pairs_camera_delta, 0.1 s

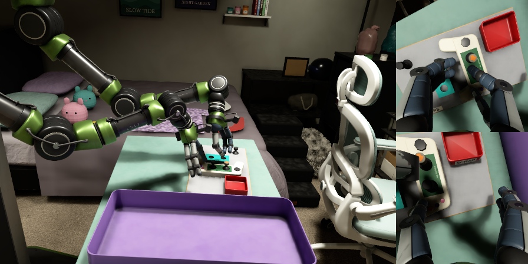R 7 112 1053, 33 93 14, -21 22 -95, 126, tips 0 -76 145, 12 74 147, -12 74 147. L 97 72 1119, 24 95 22, -49 31 -81, 22, tips 0 19 144, 12 -20 145, -12 -20 145. Base. Camera 1399, 5 -91 -41

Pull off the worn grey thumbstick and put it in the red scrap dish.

R: position x=+5 y=-2 z=-2 rotation rx=-0.5 ry=+6.9 rz=+3.1 thumb thumb_x=+0 thumb_y=+0 thumb_z=+0 | L: position x=+5 y=+10 z=-23 rotation rx=-3.5 ry=+9.1 rz=-1.9 grip=+12 thumb thumb_x=+0 thumb_y=+7 thumb_z=+2 index index_x=+0 index_y=-5 index_z=+1 middle middle_x=+0 middle_y=-5 middle_z=+1 | base forward=+0 left=+0 turn_left=+0.0
